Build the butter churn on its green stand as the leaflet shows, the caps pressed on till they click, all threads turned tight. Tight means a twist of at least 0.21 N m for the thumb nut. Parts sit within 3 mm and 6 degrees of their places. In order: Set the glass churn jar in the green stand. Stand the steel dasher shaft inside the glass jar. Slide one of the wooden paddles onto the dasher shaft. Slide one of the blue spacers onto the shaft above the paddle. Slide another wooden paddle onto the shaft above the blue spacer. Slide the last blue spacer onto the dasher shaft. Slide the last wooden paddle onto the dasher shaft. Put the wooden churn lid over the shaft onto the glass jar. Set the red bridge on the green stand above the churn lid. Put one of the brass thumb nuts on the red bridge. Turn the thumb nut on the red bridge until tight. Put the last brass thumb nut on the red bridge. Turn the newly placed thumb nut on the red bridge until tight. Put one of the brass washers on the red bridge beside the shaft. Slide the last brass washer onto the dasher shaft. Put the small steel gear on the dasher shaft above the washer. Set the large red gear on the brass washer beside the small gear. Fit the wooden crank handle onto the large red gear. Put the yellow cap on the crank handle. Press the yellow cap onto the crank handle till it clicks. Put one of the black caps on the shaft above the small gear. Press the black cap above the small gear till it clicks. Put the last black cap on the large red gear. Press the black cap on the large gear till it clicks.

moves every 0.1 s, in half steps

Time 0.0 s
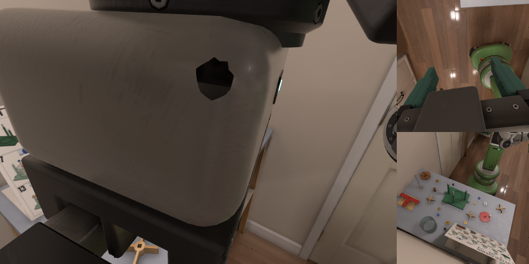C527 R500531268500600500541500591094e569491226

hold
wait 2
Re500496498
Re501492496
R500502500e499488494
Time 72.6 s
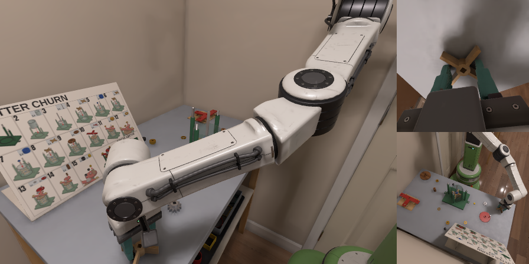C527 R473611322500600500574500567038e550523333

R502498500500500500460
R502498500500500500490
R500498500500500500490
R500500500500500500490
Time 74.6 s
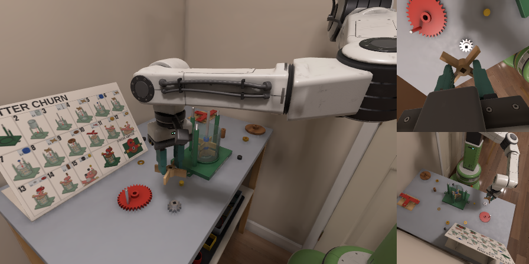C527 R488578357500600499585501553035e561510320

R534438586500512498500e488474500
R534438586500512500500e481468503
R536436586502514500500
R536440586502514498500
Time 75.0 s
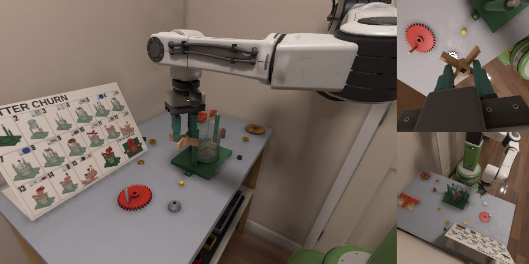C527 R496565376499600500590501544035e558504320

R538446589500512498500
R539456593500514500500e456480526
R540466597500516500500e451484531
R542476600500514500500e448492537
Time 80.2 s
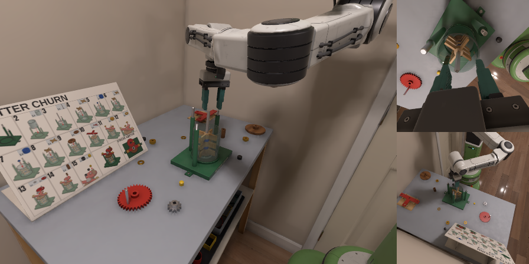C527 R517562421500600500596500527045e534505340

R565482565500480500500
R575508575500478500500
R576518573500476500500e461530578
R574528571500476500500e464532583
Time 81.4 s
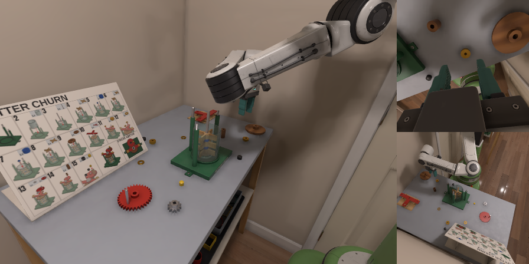C527 R562583466500600499571500570048e523531392

R567550566500480500500
R567550566502480500500
R565550563502480500500
R562550561502480500500
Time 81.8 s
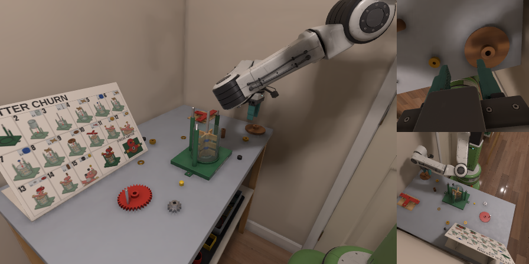C527 R576594480500600500560500580048e530542409

R559546556502482500500e541532565
R545534543500486500500
R529522530500492500500
R513510515
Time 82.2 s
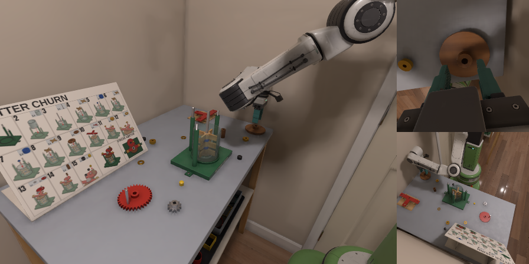C527 R585601489500600499553501585048e537547421

hold
hold
hold
R500510498
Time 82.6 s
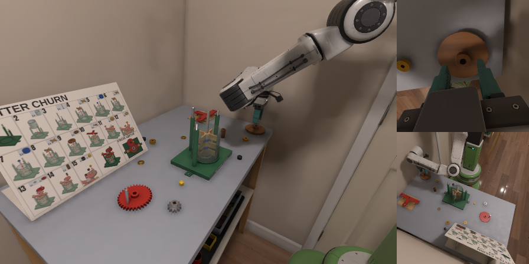C527 R585601489500600500553500585048e538548421

R502524498
R502536498
R500542500502500500500
R500538500
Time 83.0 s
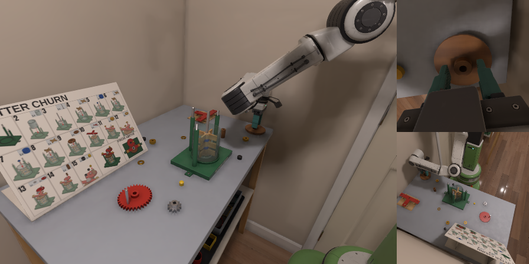C527 R585608489500600500553500585048e540550419

R500528500
R500514500
hold
hold
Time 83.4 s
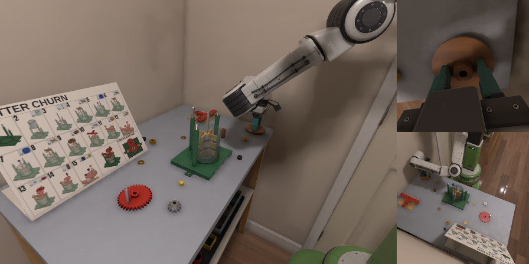C527 R585612489500600500553500585048e541551418

R500500500500500500460
R500500500500500500460
R500500500500500500460
hold
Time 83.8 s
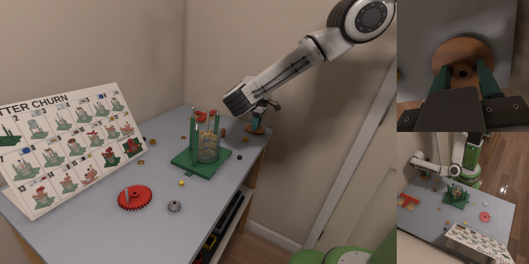C527 R585612489500600500553500585047e541551418

hold
R500500500500500500460
R500502500500500500467
hold
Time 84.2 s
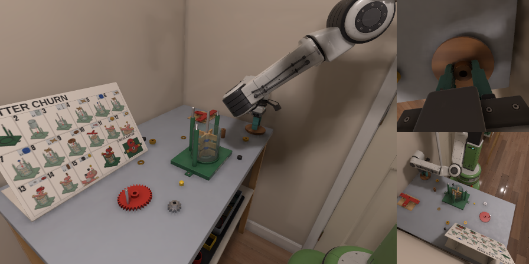C527 R585611489500600500553500585031e540551418

hold
hold
hold
hold
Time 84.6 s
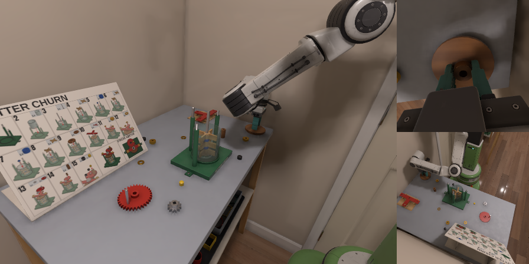C527 R585611489500600500553500585031e540551418

R498484498
R495464493e485484501
R480444478
R460434462
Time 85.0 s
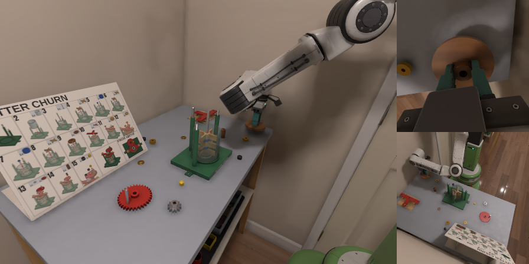C527 R582603486500600501553499585031e537549417

R447432449
R442434442
R439436437e458456433
R439436437e447430437
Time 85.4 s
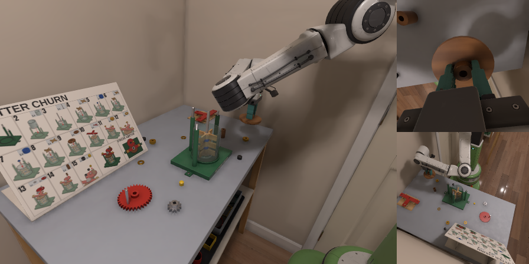C527 R569589473500600501553499585031e529541403

R438436439e452426434
R440434440e467440429
R440436440e470432425
R438436439e470416423
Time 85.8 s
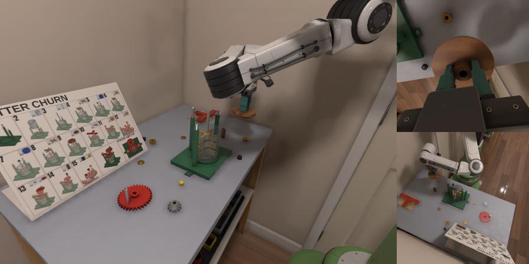C527 R556575460500600501553499585031e521526388

R438436439e483424419
R438436439e498442414
R437442437e509450412
R433448434
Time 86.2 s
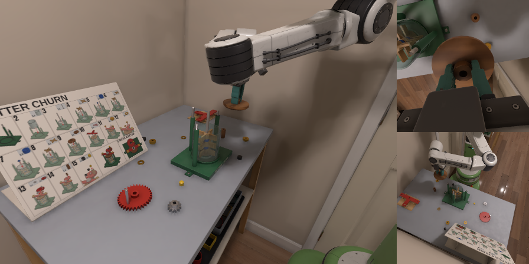C527 R543562446500600501553499585031e520512369

R432456430
R428464429
R426476427
R426484427e541474424
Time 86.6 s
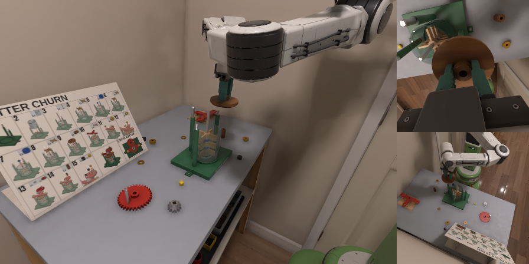C527 R528556431500600501553499585031e527506350

R428492427e541476435
R433496434
R452504452
R473508472
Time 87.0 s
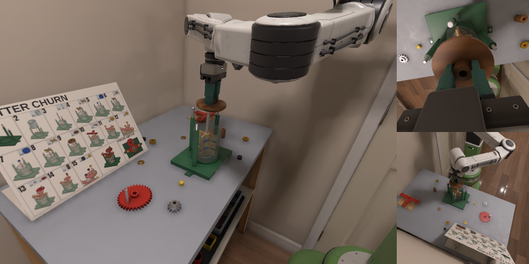C527 R515555419500600501553499585031e535503339

R488508488
hold
hold
hold
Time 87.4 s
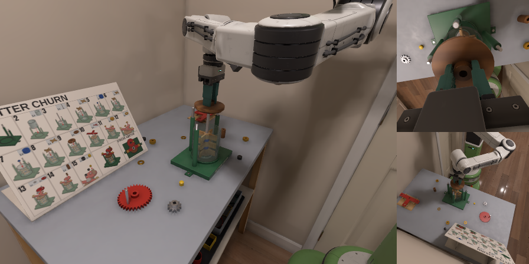C527 R514556418500600500553500585031e536503338

R500500500
R500506500
R502510502
R502510502
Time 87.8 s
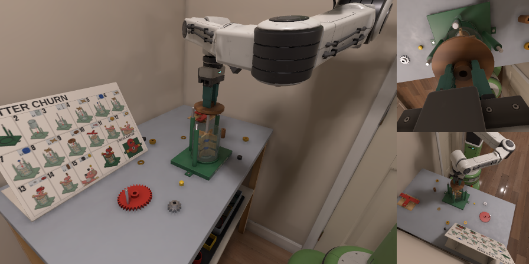C527 R514558418500600500553500585031e536504338

R500510500
R500510500
R500510500
R500508500
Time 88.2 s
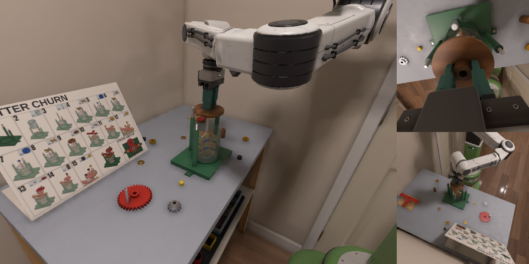C527 R514560418500600500553500585031e536505338

hold
hold
R502512500
R502528500
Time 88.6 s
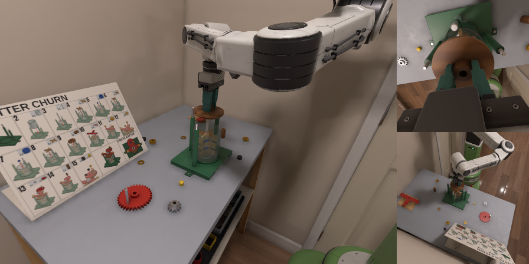C527 R515561418500600500553500585031e536506338

R500544500
R500552500e506522503
R500554500
R500546500
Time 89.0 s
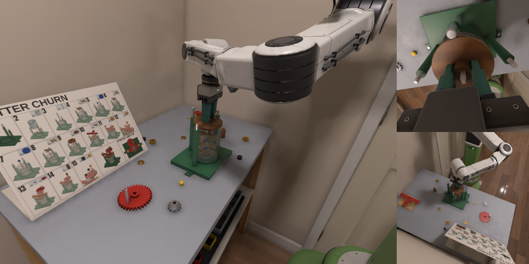C527 R515572418500600500553500585031e538511338

R500532500
R502520500
R502514500
R500510500
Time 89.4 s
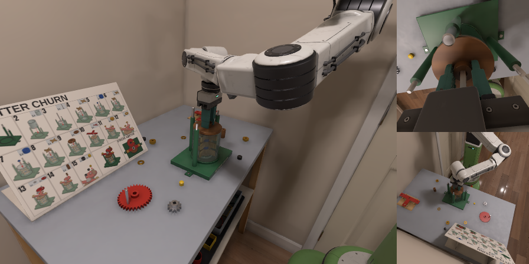C527 R515578418500600500553500585031e539514339

R500508500
hold
hold
R500510498
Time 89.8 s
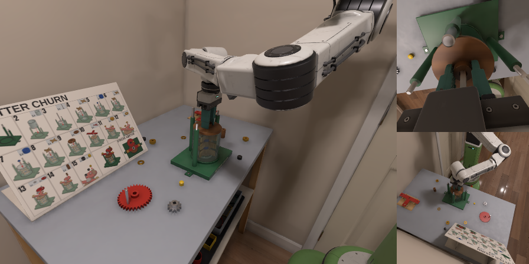C527 R515578418500600500553500585031e539515339

R500516498
R500518498
R500522498
hold
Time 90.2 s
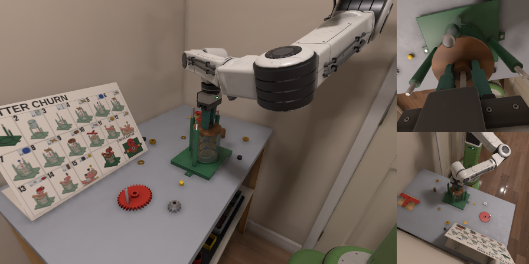C527 R514579418500600501553500585031e539515339

hold
R500510498
R500502498498500498512
R502500498
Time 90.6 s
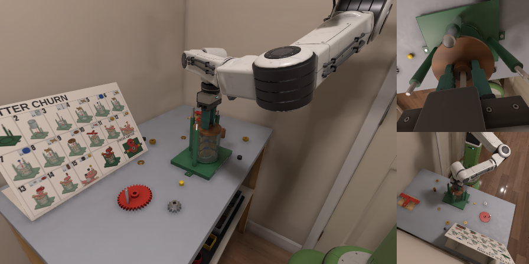C527 R515579418500600500553500585031e539515339

hold
R500500500500500500500
hold
hold
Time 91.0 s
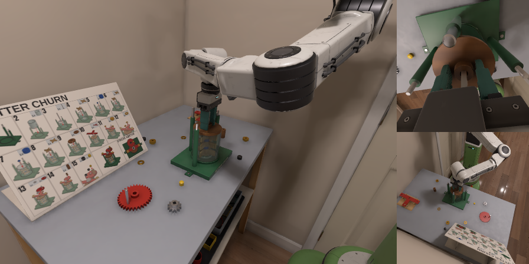C527 R515579418500600500552500585043e539515339

hold
R500482500
R500460500
R502430502e486460497
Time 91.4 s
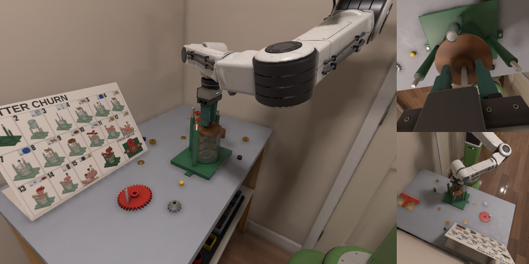C527 R514573418500600500552500585043e538513339

R500414510500500500505e479452504
R501426539e461460531
R500454573e445478563
R500486598e439498586
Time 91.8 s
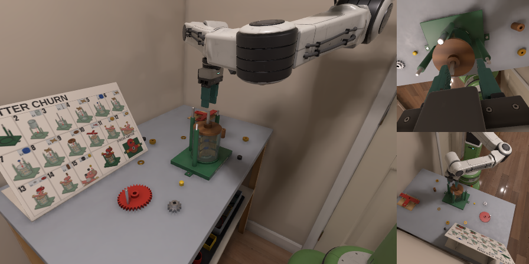C527 R514560426500600500552500585048e530505345

R501510604e443508595
R502530604500502500500
R501542600
R502546598
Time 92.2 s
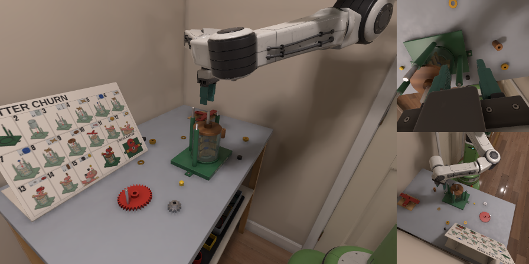C527 R514566450501600500553500585048e520509366

R500546598
R499546600
R502544598e488516597
R502544598
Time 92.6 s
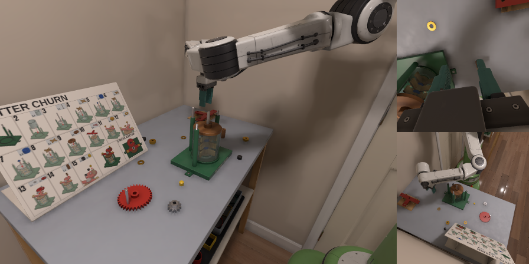C527 R514576472501600499553500585048e516514387

R500544598
R499546600
R500544598502502502500
R500544598
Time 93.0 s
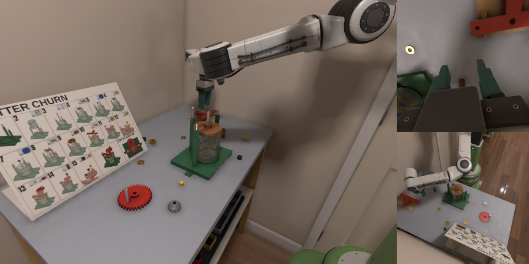C527 R514585490501600499553500584048e517518408

R500546598e523508602
R499546600e529506603
R500544598e537506603
R500542594
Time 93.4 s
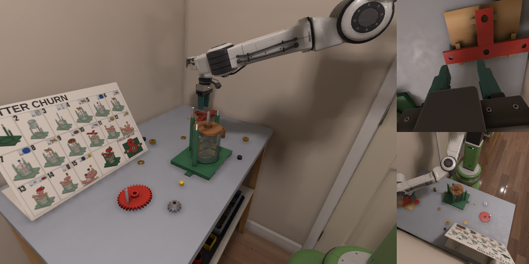C527 R514596514500600499554500584048e523520431

R500538587
R499530567
R498518544
R496508522
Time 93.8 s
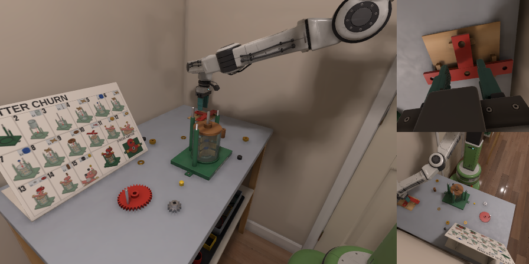C527 R514602526500600499554500584048e533521449

hold
hold
R500498500
R500502500
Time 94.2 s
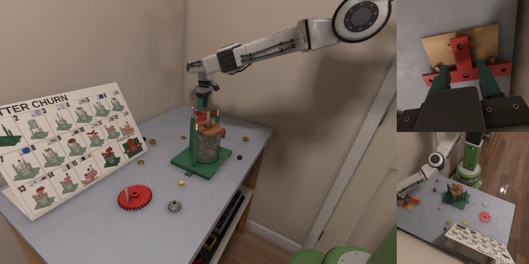C527 R514602527500600500554500584048e534521450

R500516500500502500500
R500532498
R502538498
R502534500
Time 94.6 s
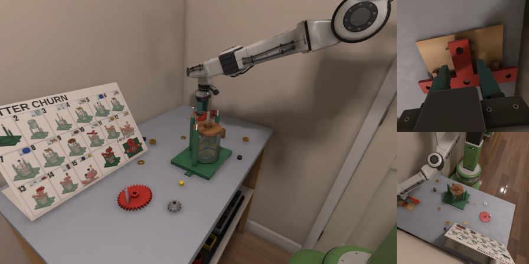C527 R514609526500600500555500584048e536523451

R500520500
hold
hold
R500500500500500500460
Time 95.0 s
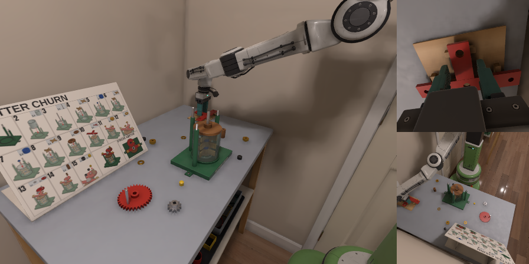C527 R514611526500600500555500584048e538524452

R500500500500500500460
R500498500500500500460
R500498500
R500498500500500500460
